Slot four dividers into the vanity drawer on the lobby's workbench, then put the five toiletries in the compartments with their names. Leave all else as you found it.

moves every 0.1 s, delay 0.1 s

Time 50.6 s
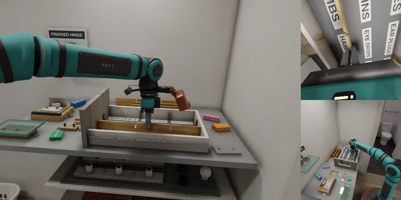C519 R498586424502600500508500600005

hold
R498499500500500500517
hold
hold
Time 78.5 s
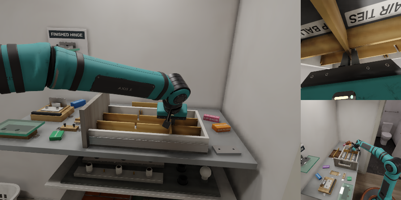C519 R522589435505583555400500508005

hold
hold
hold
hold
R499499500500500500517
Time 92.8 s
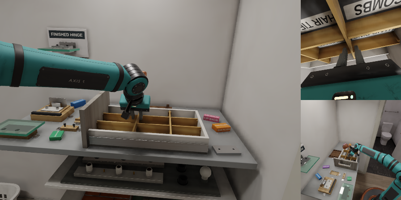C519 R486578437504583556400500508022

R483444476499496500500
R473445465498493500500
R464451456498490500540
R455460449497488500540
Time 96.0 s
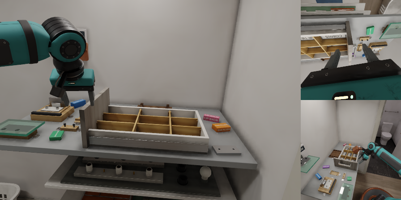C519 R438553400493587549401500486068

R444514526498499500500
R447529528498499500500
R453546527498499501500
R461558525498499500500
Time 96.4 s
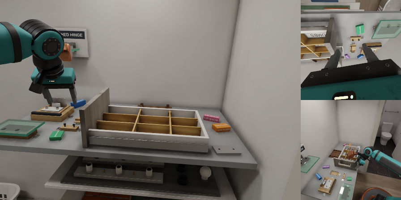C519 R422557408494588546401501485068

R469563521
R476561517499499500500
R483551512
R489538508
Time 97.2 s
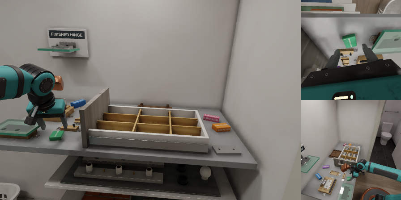C519 R408586418493590544401500484068

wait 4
R500502500
R500505501
R500511502
R500516504500501500500
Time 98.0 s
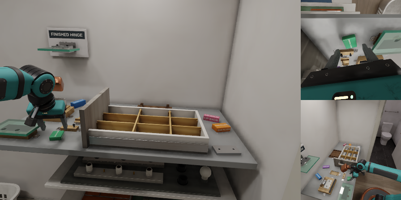C519 R408587418493590544401500484068

R499519504
R499520504
R499516503
R500512502
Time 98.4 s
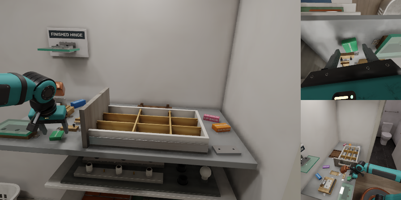C519 R408593419493590544401500485068

R500507501
hold
hold
hold
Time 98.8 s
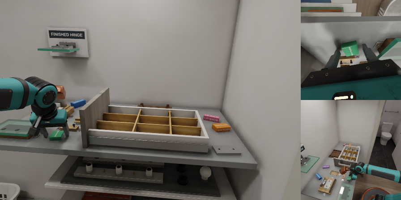C519 R408596420493590544401500485068

R500499499500500500474
hold
hold
hold
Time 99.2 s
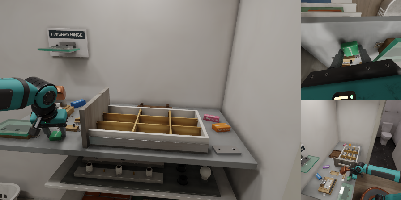C519 R408596420493590544401500485044

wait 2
R500495500
R500490500
R502479501
R505467503
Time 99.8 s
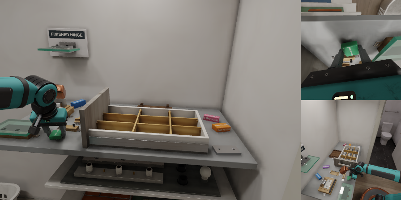C519 R408593420493590544401500485044

R510452507
R515441510
R523434513500501500500
R531432514500502500500
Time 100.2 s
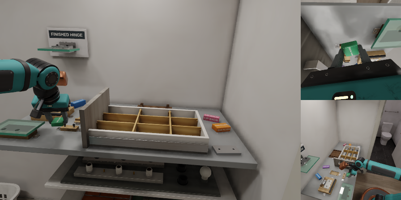C519 R411579423493590544401500485044

R541435515500504500500
R550441515500506500500
R558451516500507500500
R565461518500508500500
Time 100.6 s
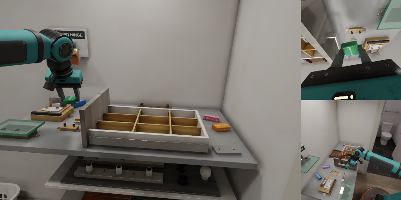C519 R427557428495590544400500490044

R571473519500508500500
R575483520500508499500
R577494521500508499500
R578502521500507499500
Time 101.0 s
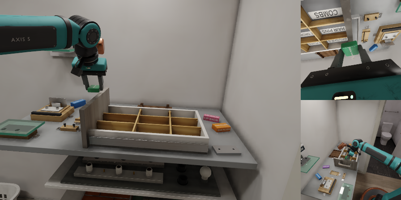C519 R448550434499590544400500498044

R578510521500507499500
R577515520500506499500
R576519518500505499500
R576522517
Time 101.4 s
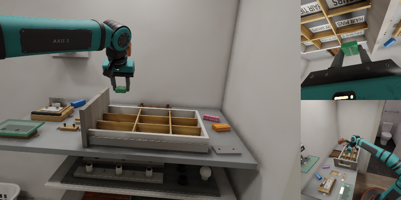C519 R476554442502590544400500506044

R576524515501503500500
R575526514
R574527513
R573528512500500499500
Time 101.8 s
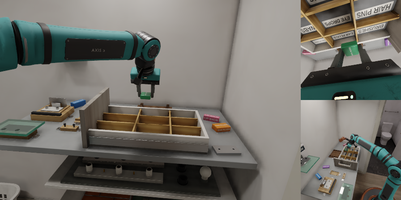C519 R498561447503590544400499508044

R573528511
R572529509
R567527507
R559524506
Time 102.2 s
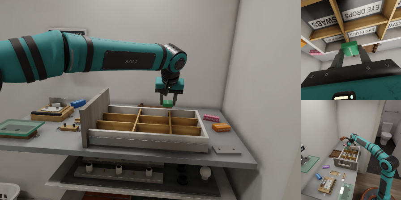C519 R522571450503590544400499508044

R545517504
R530512503
R516506501
hold
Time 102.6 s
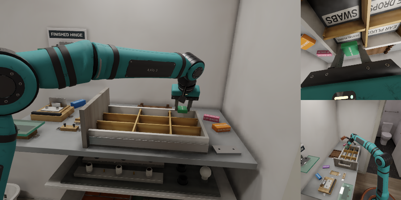C519 R538577452503590544400500508044

hold
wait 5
R498498499
hold
hold
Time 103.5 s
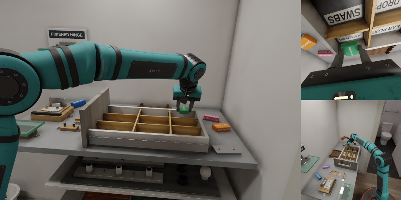C519 R538578452503590544400500508044

hold
R499498500
hold
hold
R499498499
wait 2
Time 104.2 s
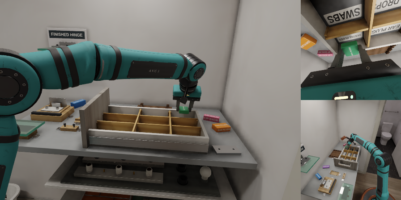C519 R538577452504590544400500508044

R499501499
R499505499
R499512499
R499518499
R499525499
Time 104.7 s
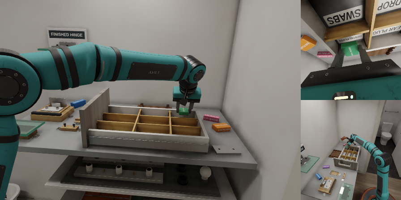C519 R538580452504590544400500508044

R498529499
R499527499
R498523499
R499515499
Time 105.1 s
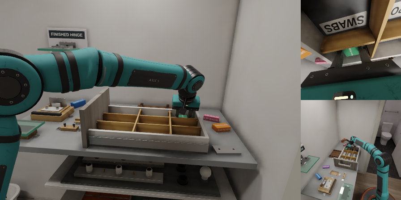C519 R538589452503590544400500508044

R499509499
R499503499
hold
hold
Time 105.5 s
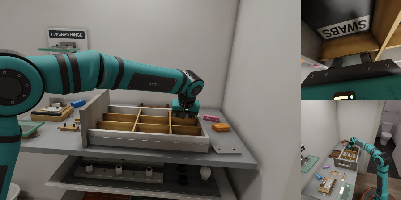C519 R538593452503590544400500508044

hold
R499498499500500500507
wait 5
R499494499
R499489499
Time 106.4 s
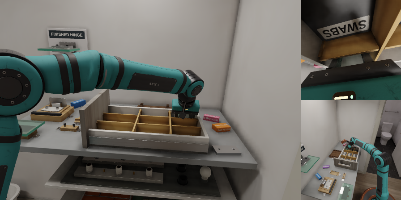C519 R538593452503590544400500508051

R500479500500501500500
R501470501500503500500
R504461503501508500500
R509456506501514499500
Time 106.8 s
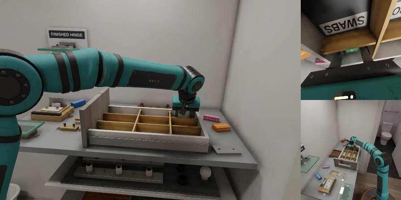C519 R538588452504590544400500509051

R515456510502523499500
R521459513502530499500
R524465515502535499500
R526470516503538498500
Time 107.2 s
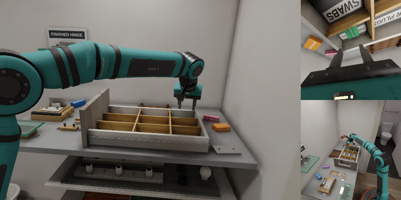C519 R544573456516589543406500535051

R526477515503539498500
R527483515502540497500
R527490515502540497500
R527495515502540497500
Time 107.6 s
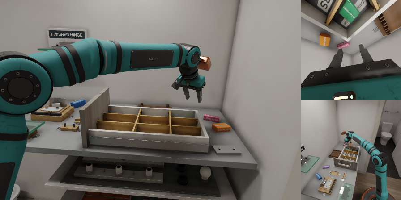C519 R552566460532588535426499568051

R526501514501540496500
R525505513501540496500
R525511513501540496500
R524516513500539496500
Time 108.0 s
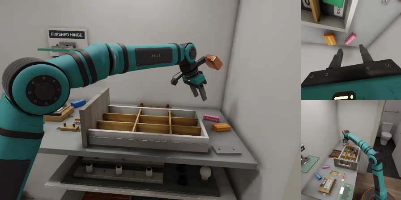C519 R561566465547586518464500593051

R524524512500539497500
R523529512499539497500
R521532511499537497500
R518531509499533497500
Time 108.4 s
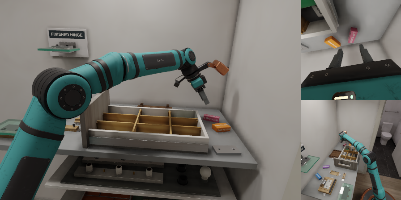C519 R569573469553585496507500600051

R513525507499525497500
R508518504499517498500
R504509502
R501504500500504500500
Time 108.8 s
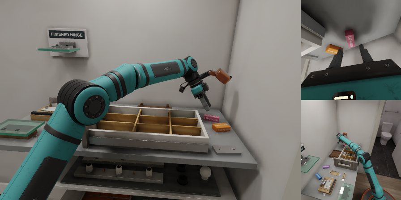C519 R574583472551583479538500592051

hold
R499499499500501500500
hold
hold
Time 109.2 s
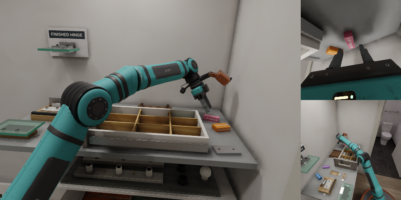C519 R575584473551583477542500591051

hold
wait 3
R499500499
R500503498
R501507497
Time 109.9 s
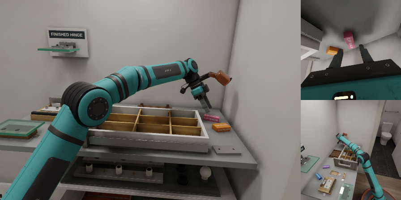C519 R575585473551583476542500591051

R503512497
R504516497
R504518497500501500500
R504518496
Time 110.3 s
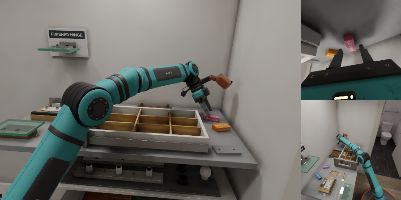C519 R576590472551583476542500591051

R504516496
R503512497
R501508498
R500504499
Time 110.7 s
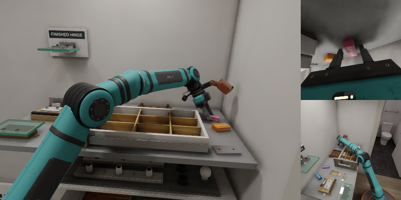C519 R578595471550583476543501590051

hold
hold
R499498499500500500473
hold
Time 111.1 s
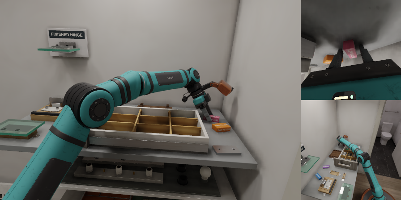C519 R578596471550583476543501590047

hold
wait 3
R499495499
R498491498
R496483495
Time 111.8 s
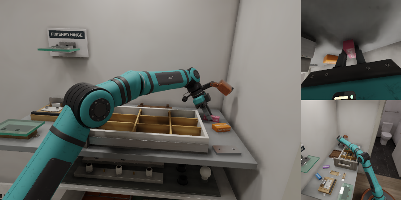C519 R578595471550583476543501590025

R493474490501499499500
R488464482501497499500
R482457473500495500500
R475453464500493500500
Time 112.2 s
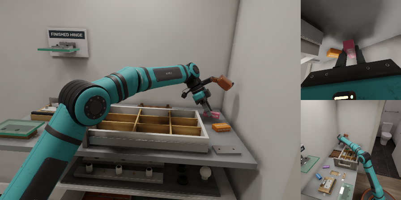C519 R576587468551583477541500591025

R471455457500492500500
R467461451500490500500
R464468448500489500500
R461477445500489500500
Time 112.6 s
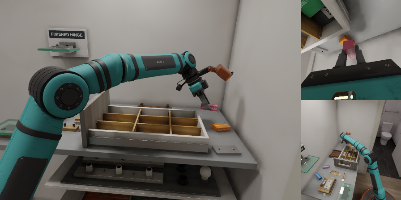C519 R566574454553583482532500595025

R459485444500489500500
R458494444500489500500
R457501443500489500500
R457508443500490500500
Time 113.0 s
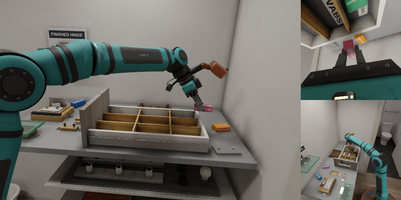C519 R554570436555583489520500598025

R457512444500491500500
R460514449500494501500
R465515455500496501500
R473512466
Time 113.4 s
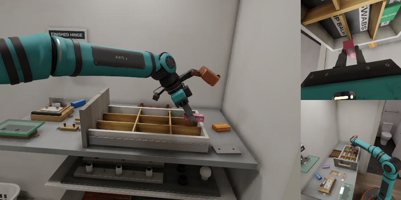C519 R540574418556583494510500599025

R481508476500498500500
R489504486
hold
R497500497
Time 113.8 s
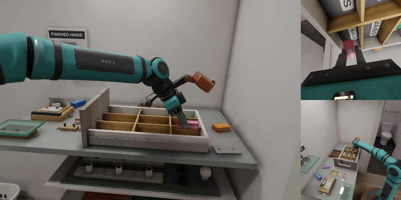C519 R534577411556583495508500600025

hold
hold
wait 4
R499501499
R499505499
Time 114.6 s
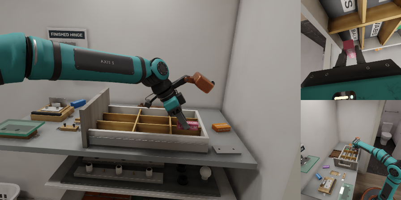C519 R534577411556583495508500600025

R499512499
R499519499
R499525499
R499529499
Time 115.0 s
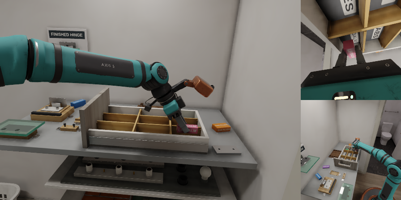C519 R534582411556583495508500600025

R499527499
R499523499
R499515499
R499509499
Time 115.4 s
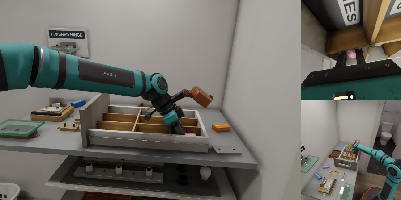C519 R534591411556583495508500600025

hold
hold
hold
hold
R499498500500500500508
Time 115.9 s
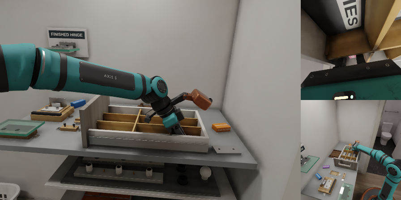C519 R534593411556583495508500600025

hold
hold
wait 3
R498495499
R498489499
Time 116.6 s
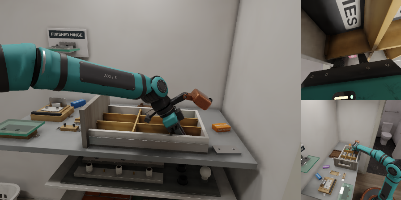C519 R534592411556583495508500600033

R498479499
R497470500
R493460502
R487453506
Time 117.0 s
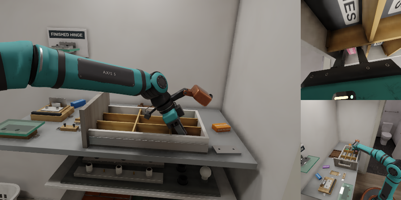C519 R534587411556583495508500600033

R477451515
R469453525
R463461538
R461470549
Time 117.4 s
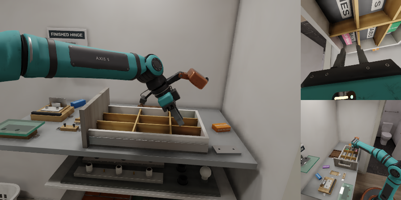C519 R528573415556583495508500600033

R462480559
R464487565501499500540
R467493569501496500540
R469497572500493501540
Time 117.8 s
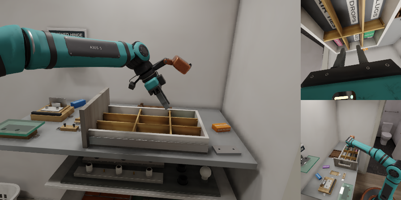C519 R516565433556583495508500600035

R471500574500487501540
R472503575500482502534
R472505575501479502500
R471506574501478502500
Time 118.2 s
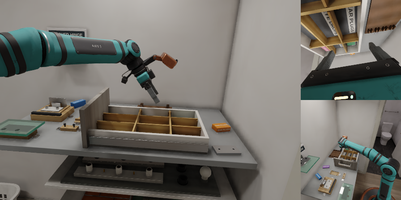C519 R507565457555583501496501600109

R468509572501481501500
R464511568501486501500
R456514561
R449516553501496500500
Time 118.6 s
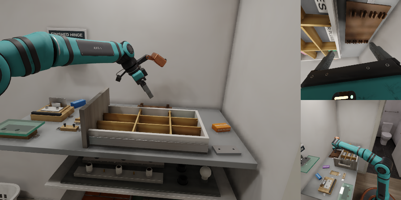C519 R497568481552584513475501597109

R441518542
R435519533
R430519523
R427519516
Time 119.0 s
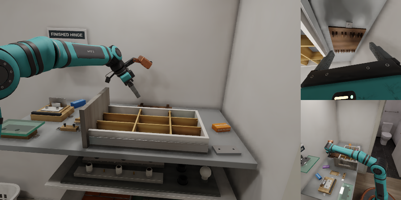C519 R476574498552584515472500596109

R425518510
R426518506
R431517503
R439515501
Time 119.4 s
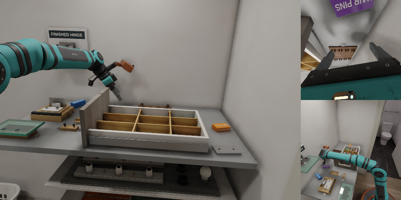C519 R455580501552584515472500596109

R453511500
R467508500
R481504499
hold
